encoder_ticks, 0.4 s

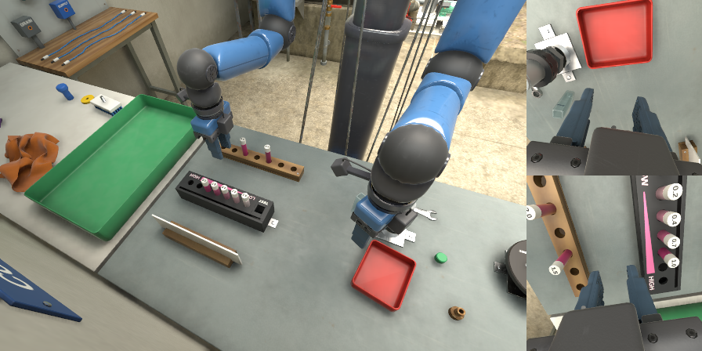R joints 0 -4 112 0 -108 -95, 408 -217 135, 1 0 -100, 100 8 1, 31. L joints -5 5 103 0 -108 72, 458 183 141, 0 0 -100, 92 -39 0, 50. Torso joints 815. Base. Camera 732 153 624, -48 -37 -79, -51 86 -9
2050,2004,3322,2046,823,970,31,1992,2102,3223,2047,817,2870,50,815,0,0,2048

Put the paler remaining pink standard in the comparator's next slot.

2047,1860,3428,2047,858,973,31,1992,2103,3222,2046,818,2870,50,815,0,0,2048
